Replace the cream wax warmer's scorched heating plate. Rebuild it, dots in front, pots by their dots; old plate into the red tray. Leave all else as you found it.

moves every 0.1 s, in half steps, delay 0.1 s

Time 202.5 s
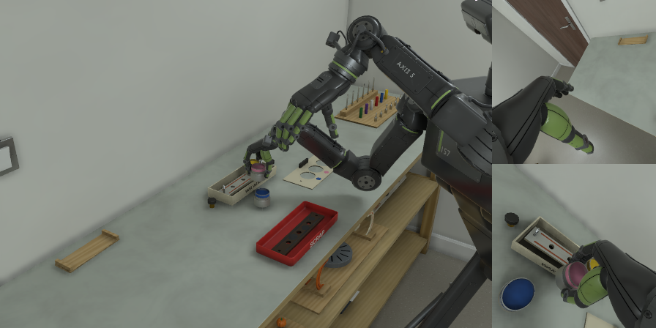C527 R507702629501600500418501557045t515516624i524576625m506576625r490542556l478542551e592692613 L530606490500600500595500533096t515512623i521394624m504394625r487393622l472396602e602590447

R461500529
R475498519
R490498508
hold
R502496498
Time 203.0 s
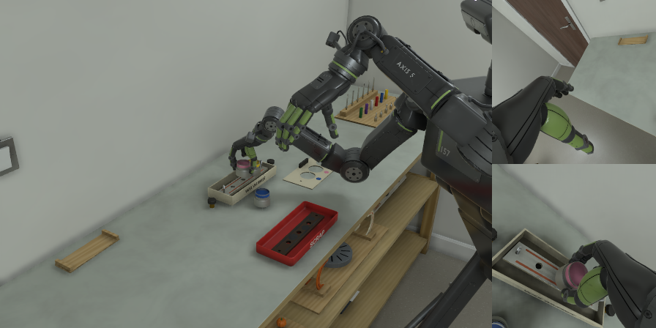C527 R497703636500600500418500557045t515516624i524576625m506576625r490542556l478542551e585687615 L530606490500600500595500533096t515512623i521394624m504394625r487393622l472396602e602590447

R502496498500502500500
hold
hold
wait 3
R502498500
R502504498
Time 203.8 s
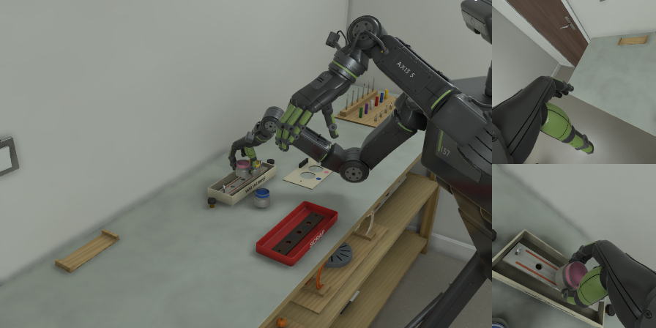C527 R496703636500600500418500557045t515516624i524576625m506576625r490542556l478542551e585687615 L530606490500600500595500533096t515512623i521394624m504394625r487393622l472396602e602590447

R502508498
R502508498
R502506498
R504508498
R504508500
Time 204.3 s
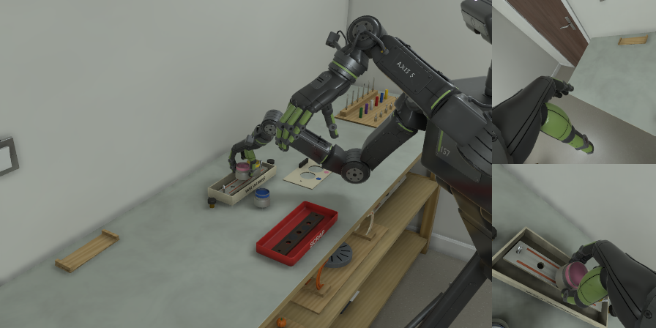C527 R496705636500600500418500557045t515516624i524576625m506576625r490542556l478542551e586688615 L530606490500600500595500533096t515512623i521394624m504394625r487393622l472396602e602590447

R502508500
R502508498
R502504498
hold
hold
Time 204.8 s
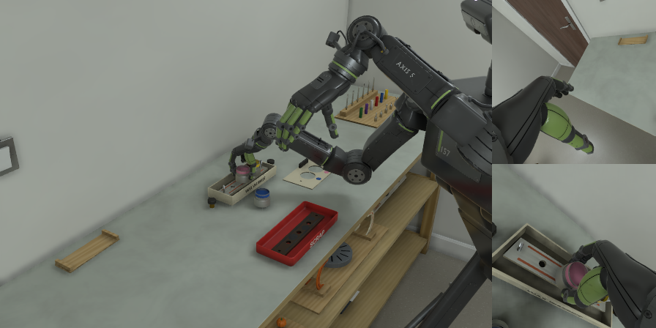C527 R496708636500600500418500558045t515516624i524576625m506576625r490542556l478542551e587689615 L530606490500600500595500533096t515512623i521394624m504394625r487393622l472396602e602590447

R504498498t500514498i499493499m500492498r500501500
Rt500505500i500497500m500497500
Rt500499500i500501500m500501500r500499500
Rt500497500i500503500m500503500r500499500
Rt500496500i500505500m500505500
hold
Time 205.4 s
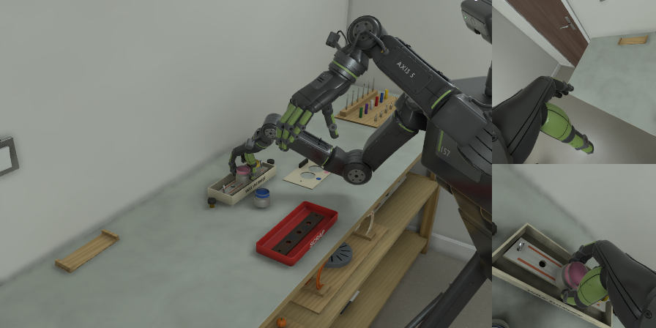C527 R496708636500600500418500557049t515514624i524578626m506578625r490542556l478542551e587689615 L530606490500600500595500533096t515512623i521394624m504394625r487393622l472396602e602590447

Ri500503500m500503500r500500502l500499501
R502496500l500499504
Rr500499506l500499503
Rr500499504l501499505
Rt500501500l500500503
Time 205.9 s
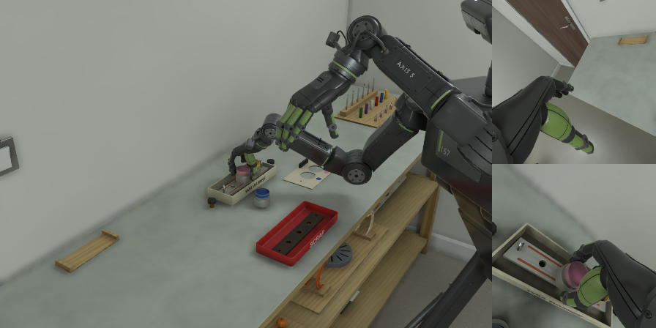C527 R496708636500600500418500557056t515511624i524582626m506582625r490541559l478540554e587689615 L530606490500600500595500533096t515512623i521394624m504394625r487393622l472396602e602590447

Rr500500502l500500503
Rl500500502
R502494498r500500502
R502480498r500500502
R502460498t500499500i500501500m500501500l501500501
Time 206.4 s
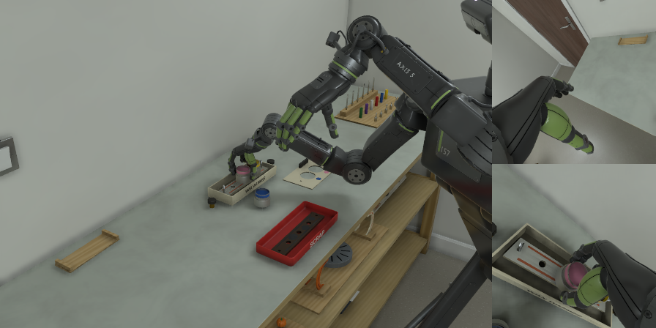C527 R496708636500600500418500557056t515511624i524582626m506582625r491540563l478540558e587689615 L530606490500600500595500533096t515512623i521394624m504394625r487393622l472396602e602590447

R504446494r500500502
R508442486
R519456469i500501500l500499501
R530476449
R540492425e521520475
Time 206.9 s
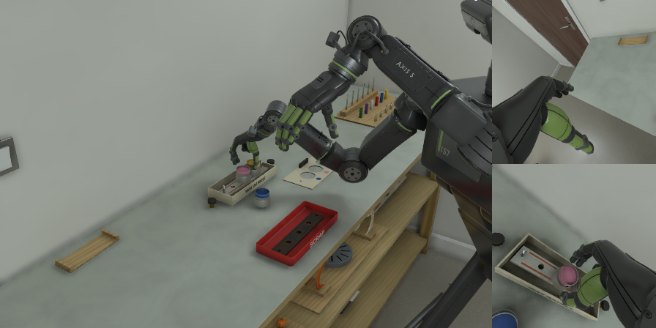C527 R499696632500600500418500558057t515511624i524583626m506583625r491540566l479539559e584687614 L530606490500600500595500533096t515512623i521394624m504394625r487393622l472396602e602590447

R547498411
R545500413
R540500423
R532512441
R523526459
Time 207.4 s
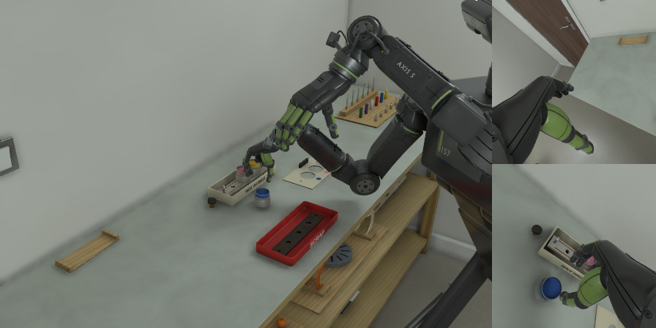C527 R510696610500600500418500558057t515511624i524583626m506583625r491540566l479539560e590693605 L530606490500600500595500533096t515512623i521394624m504394625r487393622l472396602e602590447

R515532476
R506528490
R502516500
hold
R502498500
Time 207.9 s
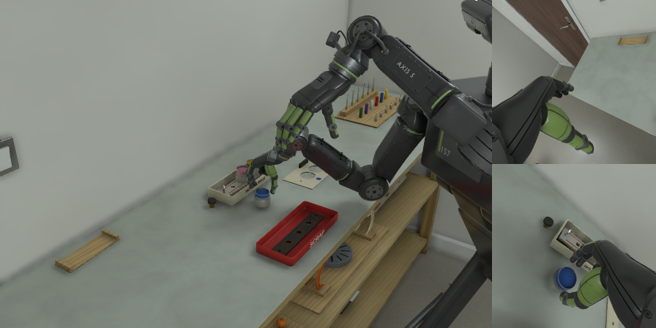C527 R512703606500600500418500558057t515511624i524583626m506583625r491540566l479539560e596696602 L530606490500600500595500533096t515512623i521394624m504394625r487393622l472396602e602590447

hold
R502498498
R502508500
R502522500
R502530500
R502532500500498502500
R502528500
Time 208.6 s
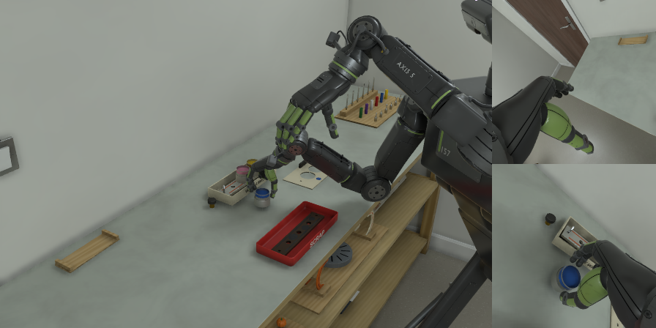C527 R512707606501600500418500557057t515511624i524583626m506583625r491540566l479539560e598696602 L530606490500600500595500533096t515512623i521394624m504394625r487393622l472396602e602590447

R504520500
R502508500
hold
R502498498
Rt500505500i500495500m500495500
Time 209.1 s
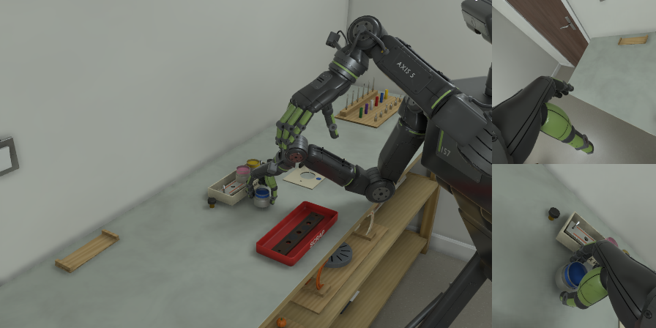C527 R512712606500600500418500557057t515511624i524583626m506583625r491540566l479539560e601697602 L530606490500600500595500533096t515512623i521394624m504394625r487393622l472396602e602590447

hold
Ri500495500m500495500
Rt500504500i500495500m500495500
Rt500499500i500494500m500499500
Rt501500500i500499500
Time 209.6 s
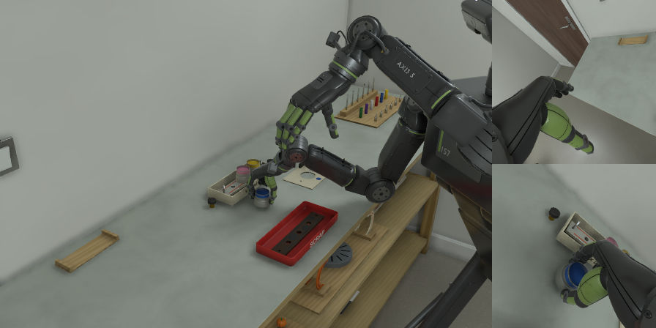C527 R512712606500600500418500557048t515514625i524577626m506577626r491540566l479539560e601697602 L530606490500600500595500533096t515512623i521394624m504394625r487393622l472396602e602590447

Rt501507499i499498499m500497499l500500499
Rt501516498i499496499m500494498r500500497l501500497
Rt501519497i499492499m500492498
hold
Rt501517497i499490499m500490498r499500497l501500497
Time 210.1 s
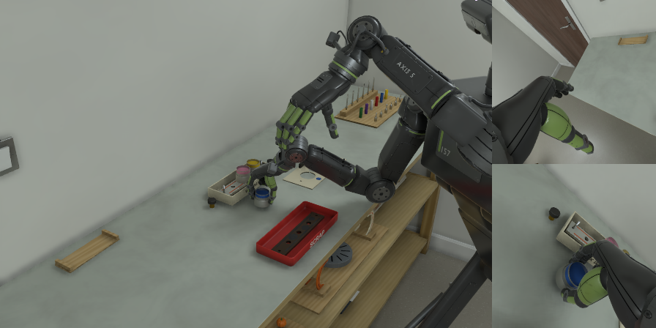C527 R512712606500600500418500557045t515516624i524577625m506577625r491540563l479539557e601697602 L530606490500600500595500533096t515512623i521394624m504394625r487393622l472396602e602590447

hold
Rr500500497
R502494500t501518497m500491498r500501497l500500498
R502480500
R502462500
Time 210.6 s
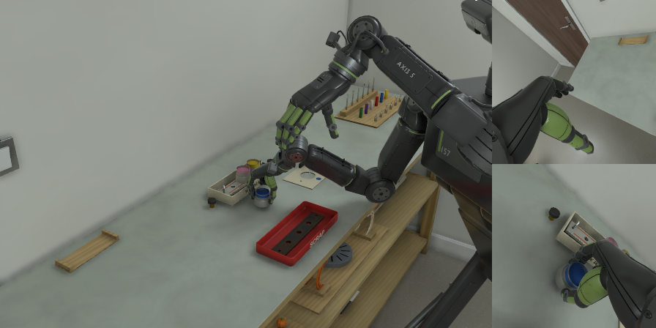C527 R512712606500600500418500557045t515516624i524576626m506576625r490541559l479539554e601697602 L530606490500600500595500533096t515512623i521394624m504394625r487393622l472396602e602590447

R498448502r500501498l500501498
R492442506
R475458519
R459480533r499501499l500501499
R443496546
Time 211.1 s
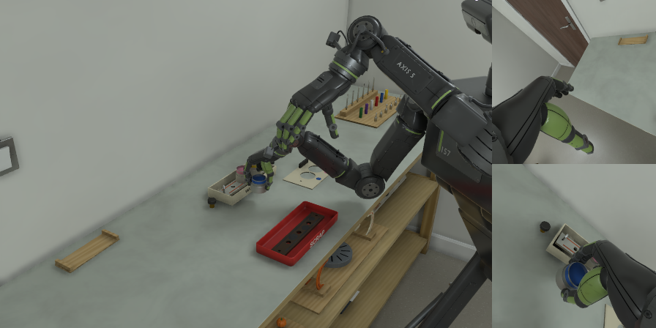C527 R508701609500600500418500557045t515516624i524576626m506576625r490542557l479540552e593694603 L530606490500600500595500533096t515512623i521394624m504394625r487393622l472396602e602590447

R430502554
R432504552
R445502542500502502500
R461500531
R475498519
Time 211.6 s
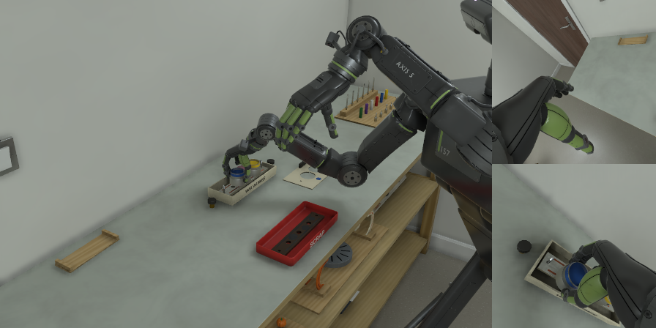C527 R491702622500600499418500557045t515516624i524576626m506576625r490542556l478541551e581687608 L530606491500600500595500533096t515512623i521394624m504394625r487393622l472396602e602590447

R488496510
hold
hold
hold
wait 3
R502500498
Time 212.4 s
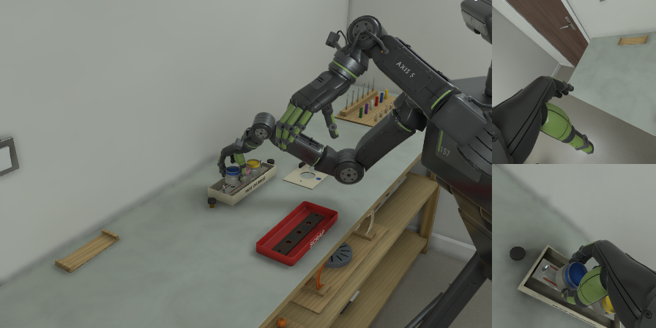C527 R488702624500600500418500557045t515516624i524576626m506576625r490542556l478541551e579685609 L530606490500600500595500533096t515512623i521394624m504394625r487393622l472396602e602590447

R502504498
R504508498
R504508498
R502508500
R502508500e502500508
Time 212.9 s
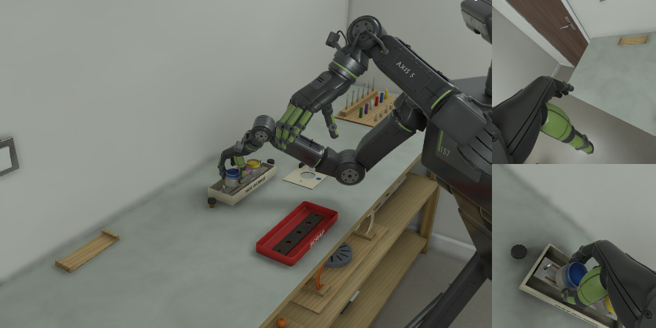C527 R488705624499600500418500557045t515516624i524576626m506576625r490542556l478541551e579686608 L530606490500600500595500533096t515512623i521394624m504394625r487393622l472396602e602590447

R504508500
R504506500
R502506498
R502504498
R502500498
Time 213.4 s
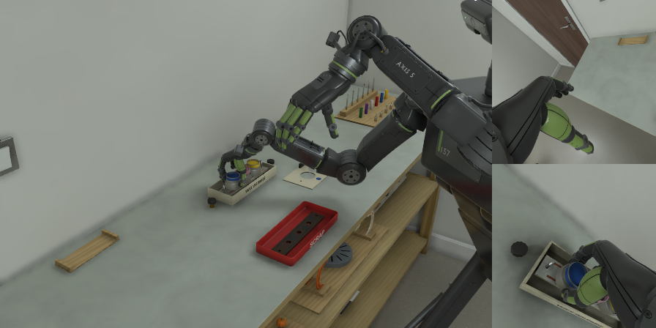C527 R488708624500600500418500557045t515516624i524576626m506576625r490542556l478541551e580686609 L530606490500600500595500533096t515512623i521394624m504394625r487393622l472396602e602590447

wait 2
R502498498t500510499i500495499m500495499
Rt500501500i500499500m500499500
Rt500498500i500502500m500502500
Rt500496500i500504500m500504500
Rt500496500i500505500m500505500
hold
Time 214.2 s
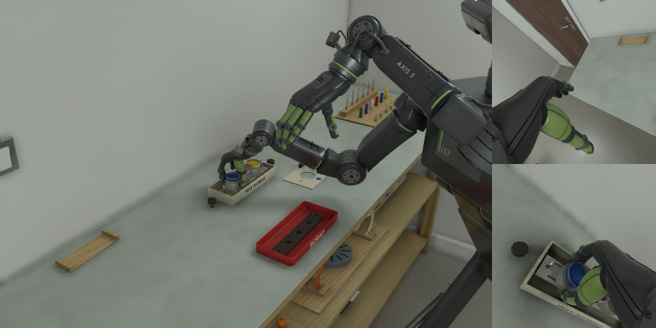C527 R488708624499600500418500557050t515513624i524578626m506579625r490542556l478541551e581686609 L530606490500600500595500533096t515512623i521394624m504394625r487393622l472396602e602590447

Rt500499500i500503500r500499504l501498502
Rl500499505
Rr501497505l500499504
Rr500499505
Rr500499505l501500502
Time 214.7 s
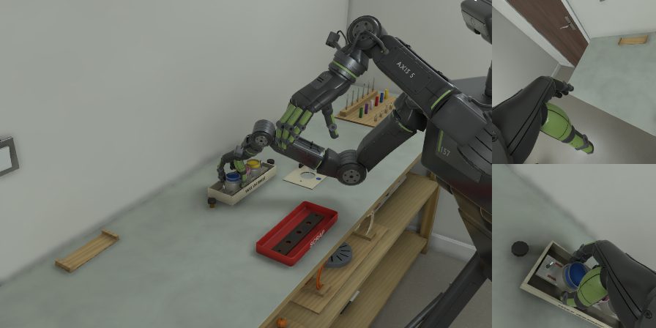C527 R488708624500600500418500557056t514511624i524582626m506582625r490541561l478539555e581686609 L530606490500600500595500533096t515512623i521394624m504394625r487393622l472396602e602590447

Rr500501504
Rr500500502
R502488500l500500502
R502470500
R506452502t501511500i500490500m500489500l500500502
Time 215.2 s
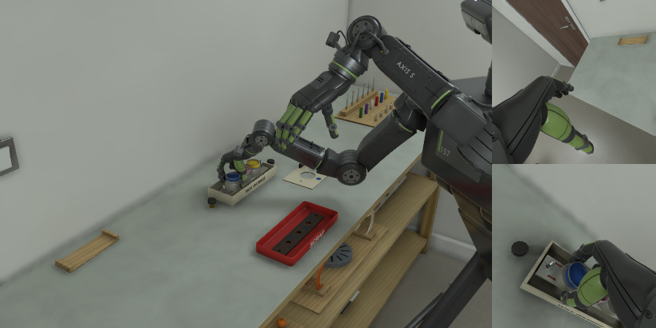C527 R488708624500600500418500557056t514511624i524583626m506582625r490540566l479539557e580686609 L530606490500600500595500533096t515512623i521394624m504394625r487393622l472396602e602590447

R514446506t501512500i500488500m500488500
R528454517t500512500i500488500m500488500
R547472533500500498500t500510500i500487500m500488500
R565490548498500496500t500510500i500494500m500495500
R578496560t500503500i499493500m500494500
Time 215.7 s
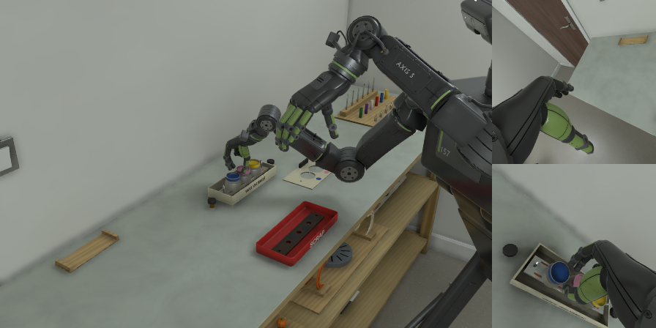C527 R494697628500600500418500557029t515524625i524568626m506568626r490540566l479539559e581685613 L530606490500600500595500533096t515512623i521394624m504394625r487393622l472396602e602590447

R586496567498500498500t500504500
R588496567498498496500t500502499i499497499m500498499
R588496567t500508498i500495498m500496498r500500498l500500499
R588496567498500496500t500502500i501500500m500499500r500501500l500500501
R588496567r500500501
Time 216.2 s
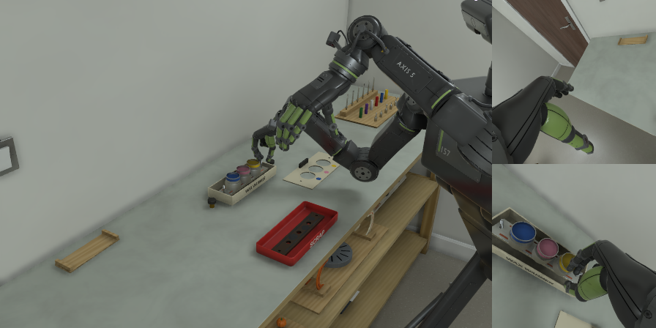C527 R516697646502600498418503557014t515532624i523560625m506562625r490540566l478539559e597691623 L530606490500600500595500533096t515512623i521394624m504394625r487393622l472396602e602590447

R588496569498500496500i500502501r500500501
R586498567498500496500
R582496564498500496500
R576498558
R563502548500500496500
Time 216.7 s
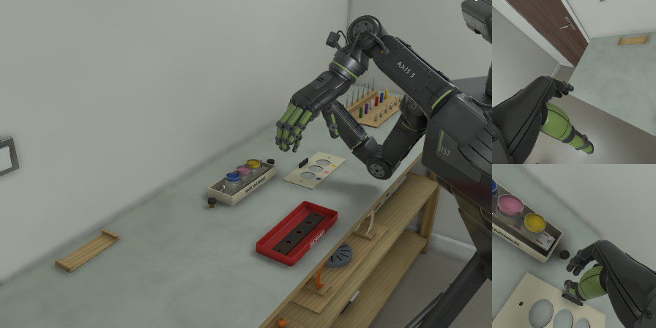C527 R540697665505600495418507557014t515532624i524561626m506562625r490540566l478539560e612692629 L530606490500600500595500533096t515512623i521394624m504394625r487393622l472396602e602590447

R547516533
R527536521
R512546508
R506538502
R502524498500500500500
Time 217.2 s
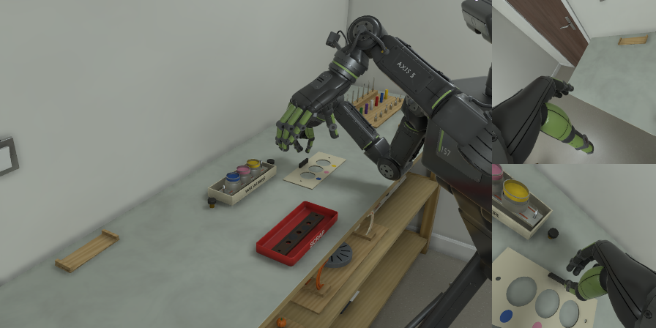C527 R551704673507600495418509557015t515532624i524561626m506562625r490540566l478539560e620693629 L530606490500600500595500533096t515512623i521394624m504394625r487393622l472396602e602590447

hold
R502500498
hold
hold
R502508500
R502518500
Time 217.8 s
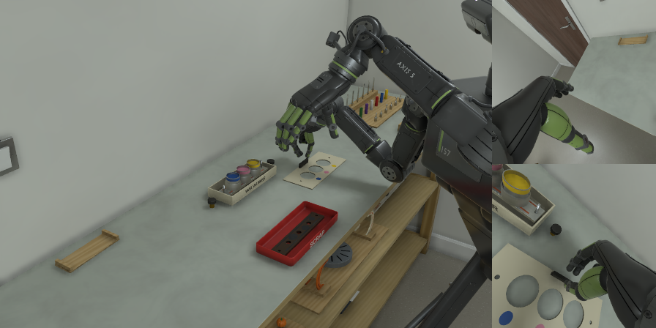C527 R551707673507600495418509557015t515532624i524561626m506562625r490540566l478539560e622694627 L530606490500600500595500533096t515512623i521394624m504394625r487393622l472396602e602590447

R504524500
R504524500
R502522500
R502516498
R502506498
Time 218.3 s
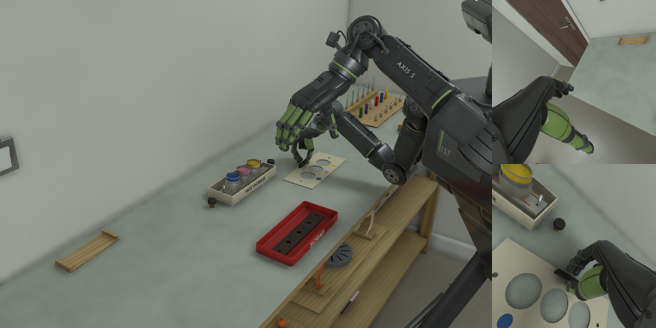C527 R551714674507600495418509557015t515532624i524561626m506562625r490540566l478539560e623695625 L530606490500600500595500533096t515512623i521394624m504394625r487393622l472396602e602590447

hold
hold
Rt500506500i500494500m500495500
hold
Ri500494500m500495500
Rt500500499i500494500m500495500
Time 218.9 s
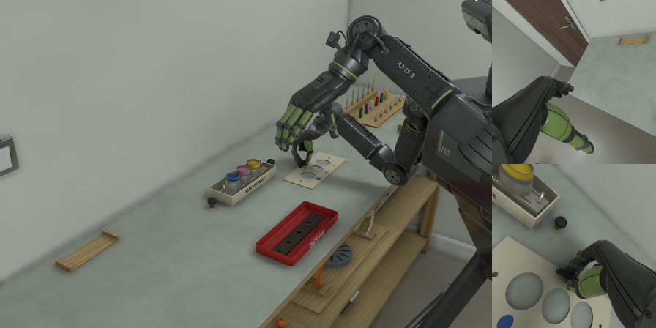C527 R551715673507600495418509557008t515535625i524557626m506558626r490540566l478539560e624695624 L530606490500600500595500533096t515512623i521394624m504394625r487393622l472396602e602590447

Ri500499500m500497500
Rt502519493i498490496m499492496r500500499l501500498
Rt505538482i496484492m499486491r500500497
Rt507548470i495477487m498480486l501500497
Rt507546471r500500497
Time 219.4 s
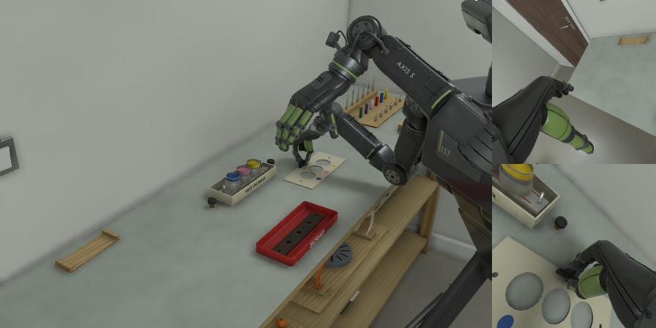C527 R551715673507600495418509557003t515537624i524554626m507555625r490540565l479539559e624695624 L530606490500600500595500533096t515512623i521394624m504394625r487393622l472396602e602590447

Ri494476487m496479486r500500497l501500497
Rr500500497
Rr500500497l500500498
Rm498479487r500500497l500500498
R502488498
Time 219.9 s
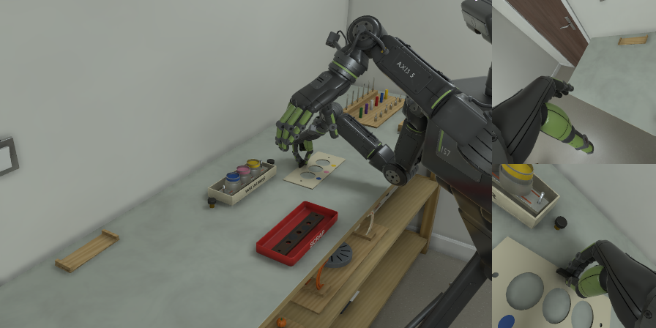C527 R551715673507600495418509557001t515538624i524554625m506555625r490540560l479539555e624695624 L530606490500600500595500533096t515512623i521394624m504394625r487393622l472396602e602590447

R502472498r500501498l500501498
R502450500
R502428498
R500422498i494477488r500501499l500501499
R496430496
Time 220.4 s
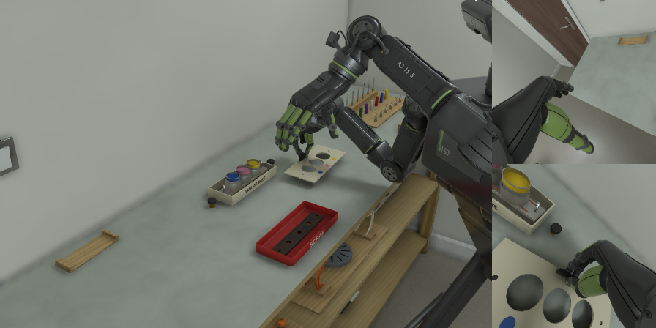C527 R551706674507600495418508557001t515538624i524554625m507555625r490541558l479540553e621694628 L530606490500600500595500533096t515512623i521394624m504394625r487393622l472396602e602590447

R484448490
R465470481i495476487r499501499l500501499
R445486474
R427496468
R417500462
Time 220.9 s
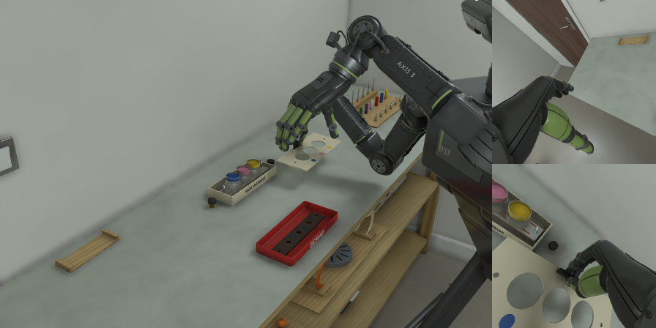C527 R543695670507600495418509557001t515538624i523554625m507555625r490542556l478542551e612690633 L530606490500600500595500533096t515512623i521394624m504394625r487393622l472396602e602590447

R411500457
R411500457
R409500459
R409500459
R409500457
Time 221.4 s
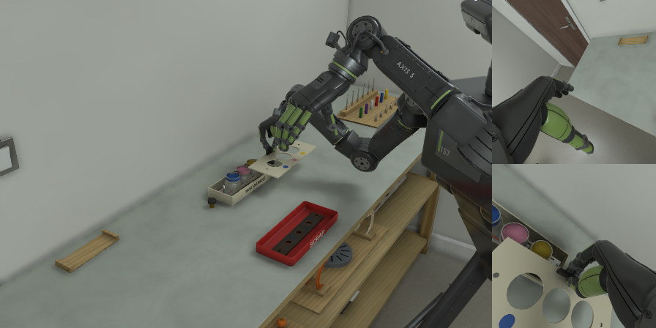C527 R518696659508600495418509557001t515538624i523554625m507555625r490542556l478542551e596686631 L530606490500600500595500533096t515512623i521394624m504394625r487393622l472396602e602590447

R413500459500502502500
R415500462
R425500464
R437500468
R453498477
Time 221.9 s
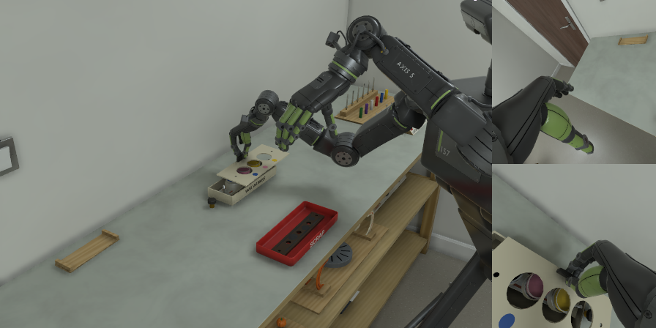C527 R493697649507600495419509557001t515538624i523554625m507555625r490542556l478542551e578678625 L530606490500600500595500533096t515512623i521394624m504394625r487393622l472396602e602590447

R468496485
R484496490
R496498494
hold
hold
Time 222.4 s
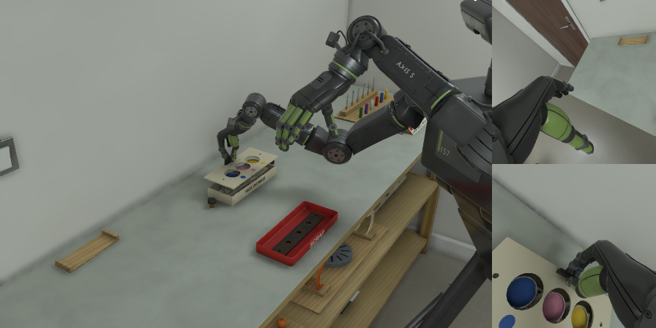C527 R485697645507600495418508557001t515538624i523554625m507555625r490542556l478542551e572674622 L530606490500600500595500533096t515512623i521394624m504394625r487393622l472396602e602590447

R502500498498502498500
R502504496496504498500
R502508496
R504512498498502498500
R504514498
